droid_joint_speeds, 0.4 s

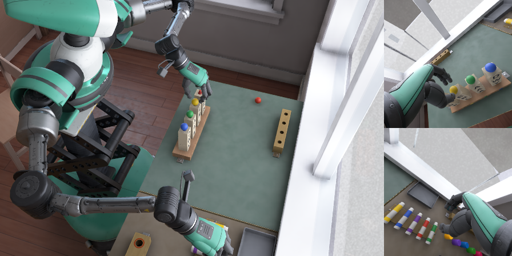R joints 96 67 -72 81 77 -65 14, 641 -417 193, 0 0 -100, 100 1 0, 41, tips 16 19 124, 24 75 125, 6 75 125, -10 41 66, -21 39 59. L joints 98 53 -79 138 56 -92 82, 437 102 165, 0 0 -100, -100 0 0, 28, tips 15 -25 124, 24 -68 125, 6 -69 125, -10 -41 65, -22 -39 59. Torso joints 165. Base. Camera 708 -805 1157, -19 60 -78, 95 31 1

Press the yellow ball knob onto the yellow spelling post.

[0.00, 0.00, 0.00, 0.00, 0.00, 0.00, 0.00, 0.57, 0.000, 0.000, 0.000, 0.000, 0.000, 0.000, 0.000, 0.000, 0.000, 0.000, 0.000, 0.000, 0.000, 0.000, 0.000, -0.05, 0.00, -0.04, 0.01, -0.08, 0.03, 0.02, 0.68, 0.000, 0.000, 0.000, 0.000, 0.000, 0.000, 0.000, 0.000, 0.000, 0.000, 0.002, 0.000, 0.000, 0.000, 0.000, 0.000, 0.000, 0.000, 0.000]
